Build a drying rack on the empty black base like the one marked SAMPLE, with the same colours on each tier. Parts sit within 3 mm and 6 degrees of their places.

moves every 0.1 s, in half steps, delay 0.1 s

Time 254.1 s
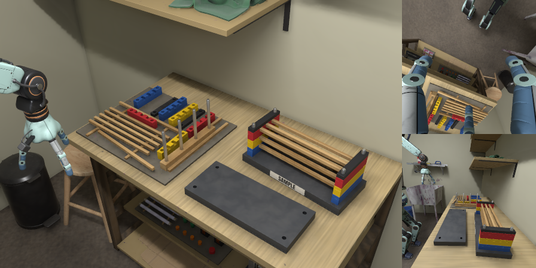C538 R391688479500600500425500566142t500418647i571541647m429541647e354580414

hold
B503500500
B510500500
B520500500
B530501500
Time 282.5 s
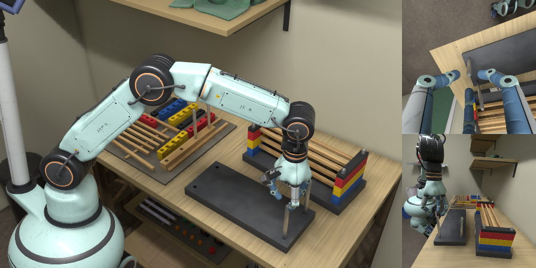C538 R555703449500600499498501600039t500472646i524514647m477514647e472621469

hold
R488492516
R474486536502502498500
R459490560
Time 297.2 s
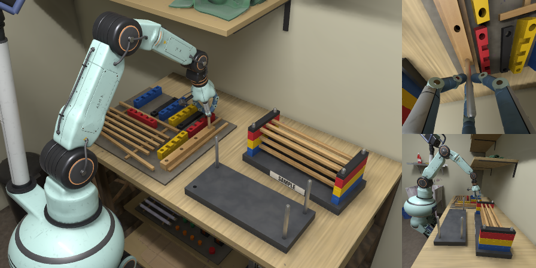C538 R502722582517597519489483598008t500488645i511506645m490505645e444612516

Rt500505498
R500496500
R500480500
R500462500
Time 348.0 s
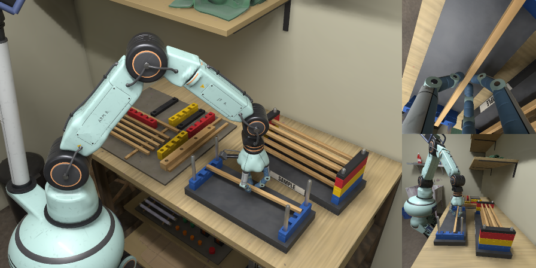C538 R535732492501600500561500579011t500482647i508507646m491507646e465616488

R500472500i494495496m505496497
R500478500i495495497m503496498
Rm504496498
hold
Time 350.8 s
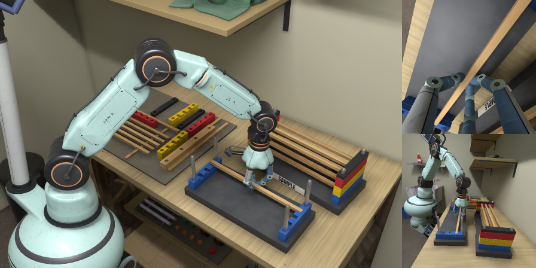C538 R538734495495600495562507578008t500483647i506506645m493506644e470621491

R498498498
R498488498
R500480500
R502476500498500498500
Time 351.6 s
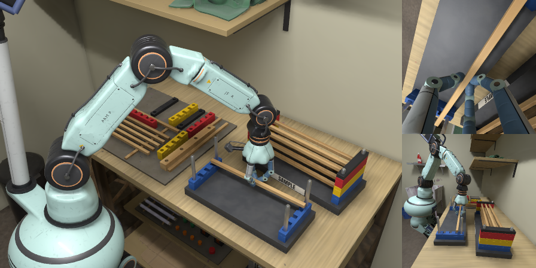C538 R539728495500600492563507578008t500482647i506506645m493506644e467618491

R500500500
hold
hold
R502510500
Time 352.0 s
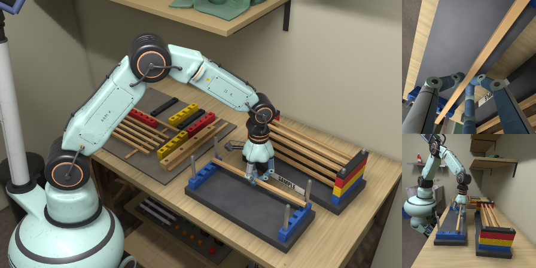C538 R539728495500600491563507578008t500482647i506506645m493506645e467618492

R504518499500498500500
R497518494
R489512489
R484508498502500502500
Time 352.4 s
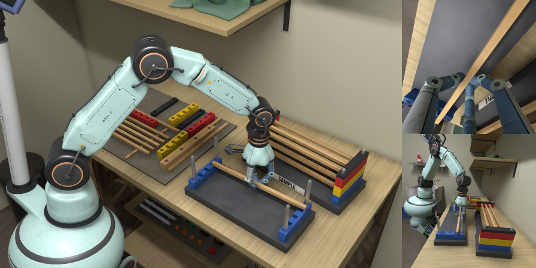C538 R538732494500600491562507578008t500482647i506506645m493506645e468619491

R483506510505500505500
R489506511505500509500
R501506504507500509500
R506504503507500507500
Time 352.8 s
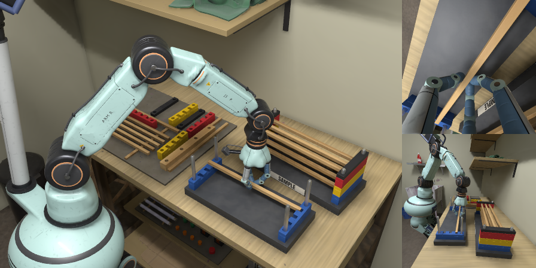C538 R536733496495600495562507578008t500482647i506506645m493506645e469620491

R509504505
R506510501500500500500
R503512496498500496500
R501510494498500496500
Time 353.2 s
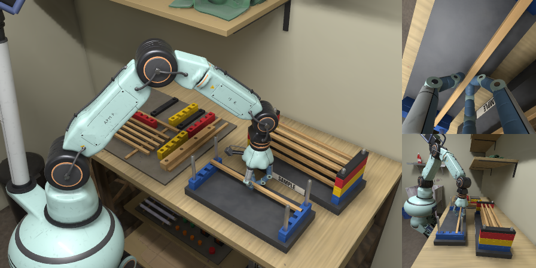C538 R538734496494600495561507579008t500483647i506506645m493506645e470621491

hold
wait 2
R502506498
R503506496
hold
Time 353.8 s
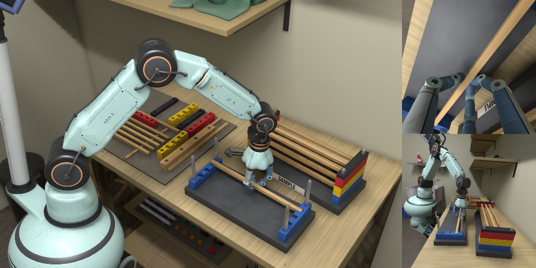C538 R538735495495600495561507579008t500483646i506507645m493506645e471622491

R502504498
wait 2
Rt500503499i499497499m501498499
Rt500499500i500499500m501500500
Rt500498500i502501500m498501500
Rt500496500i504502500m496502500
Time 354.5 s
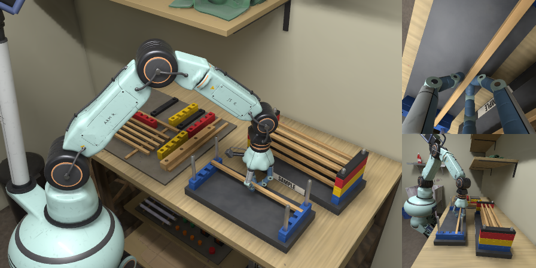C538 R538735495495600495561507579011t500481647i507507645m492507645e471622491

Rt500496500m496502500
Rt500497500i503502500
Rt500501500i506502501m495502501
Ri506502501m494502501
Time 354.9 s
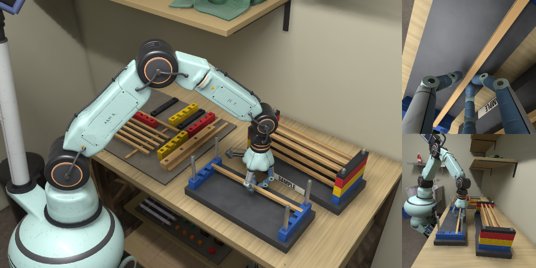C538 R538735495495600495561507579018t500478647i511509645m489509645e471622491

R500488500i506501502
R500464500m496501501
R500450500
R500450500
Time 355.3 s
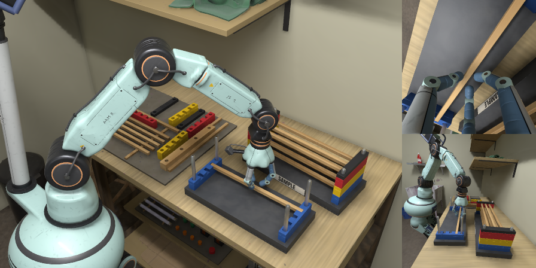C538 R538728495495600495561507579024t500479647i517510647m483510646e468619490

R500462500i501500500
hold
hold
hold
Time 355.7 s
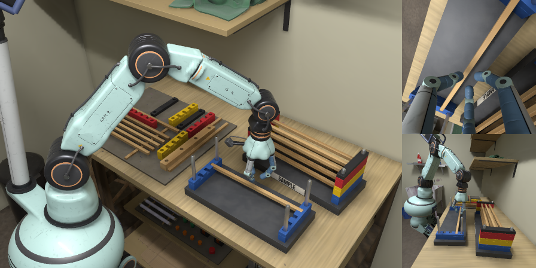C538 R538724495495600495561507579024t500479647i517510647m483510646e467617490

R500500500
R498496500t500499500i502501500m498500501
R485482508500498500500
R466466516500496500500
R439458530500494500500
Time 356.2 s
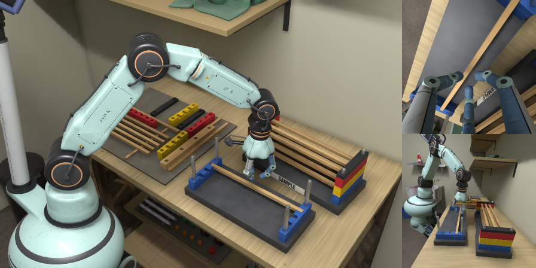C538 R536722496495600495561507579027t500479647i519511647m482510647e463614491

R419460543500490500500
R408466550502488500500
R404470552502490500500
R402476553502490500500
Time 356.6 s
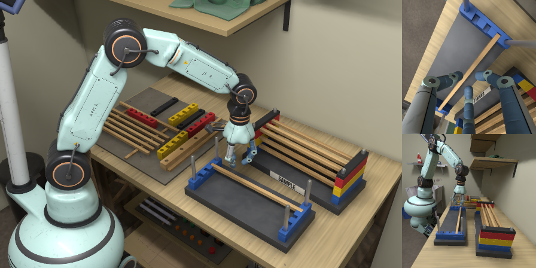C538 R516713507497600495554506584027t500478647i519511647m481510647e446604492

R402480555502490502500
R404486556502492502500
R405494558502494502500
R403502561502496502500
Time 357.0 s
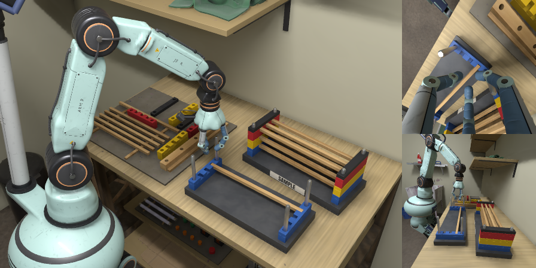C538 R495710519498600496549505587027t500478647i519511647m481510647e431598492

R405508562
R409514562502500500500
R411520564
R410526566502502500500
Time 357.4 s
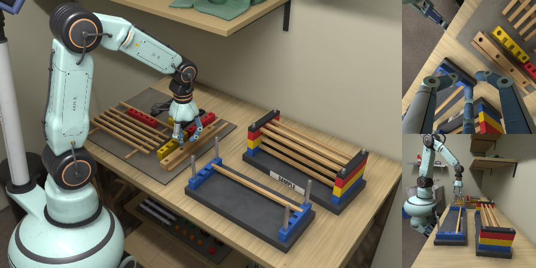C538 R478712531499600497548504587027t500478647i519511647m481510647e423596491

R412530568502504500500
R414530567502506502500
R414528565502508502500
R412526568504508499500
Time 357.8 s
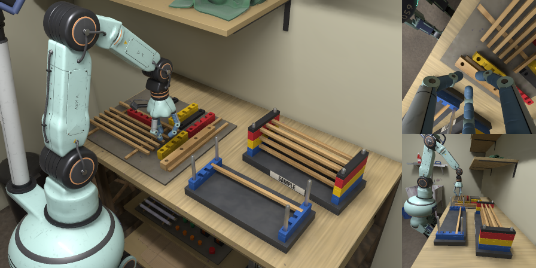C538 R458718545499600497551503586027t500478647i519511647m481510647e423597495

R412526568504508499500
R410526568502508502500
R412524568502508502500
R412522566502510500500
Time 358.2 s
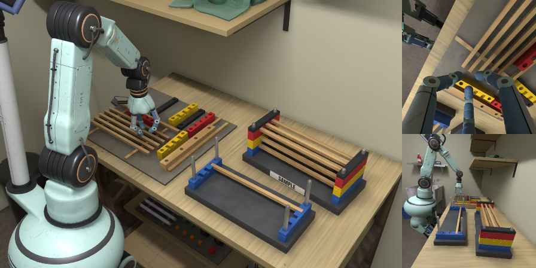C538 R439723559500600499556501583027t500478647i519511647m481510647e422599503

R410522566502510500500
R412526566502508502500
R417530563502508502500
R439530546502506500500
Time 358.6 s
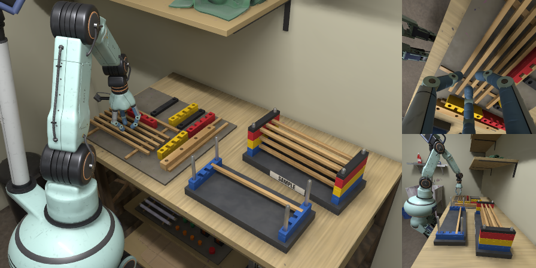C538 R418729575501600499562500579027t500478647i519511647m481510647e418603515

R463528527502504500500
R481518512
hold
hold
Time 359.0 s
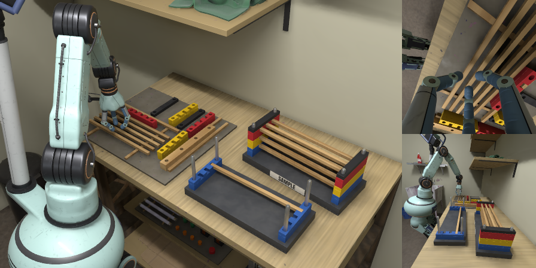C538 R413733579501600500563499577027t500478647i519511647m481510647e416606520

hold
R500516502
R500532502500500502500
R500540502
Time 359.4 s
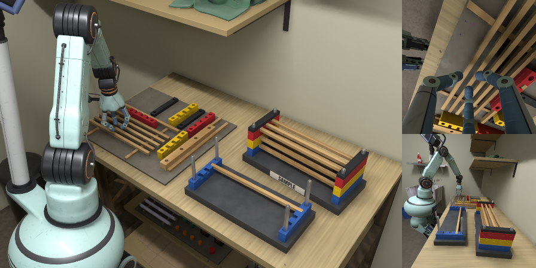C538 R413736579500600500563500577027t500478647i519511647m481510647e417607522

R500540500
R498536500
R500528500
R500514500
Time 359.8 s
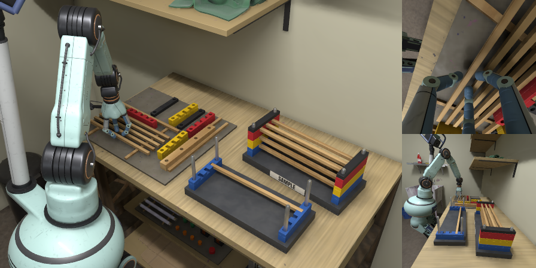C538 R413743579500600500563500577027t500478647i519511647m481510647e417611527

hold
hold
Rt500505500i495497500m505497500
hold
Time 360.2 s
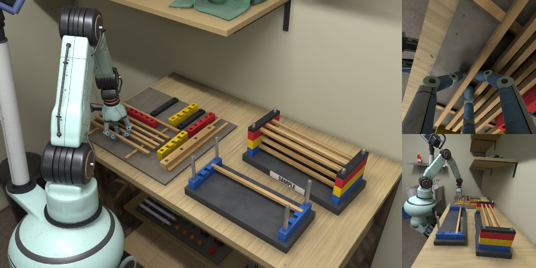C538 R413744579500600500563500577026t500479647i519511647m482510647e417611528

Rt500506500i495497500m506497500
Rt500506500i495497500m506497500
Rt500500499i495497499m501499499
Ri494496499
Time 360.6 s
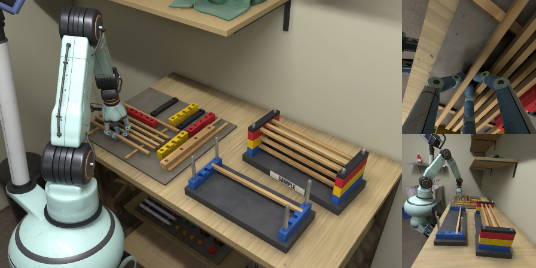C538 R413744579500600500563500577016t500483647i513508647m487508648e417611528

Ri494496499
Ri495496499
Rt500504499i497498498m504498499
Rt500508497i495496496m508495496
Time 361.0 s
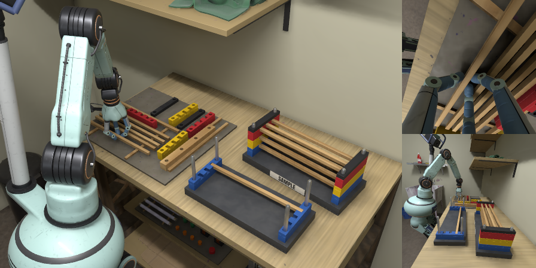C538 R413744579500600500563500577014t500481647i509506647m487508646e417611528

R500498500
R500486500i496495497m505496497
R500472500i496495497
R500462500
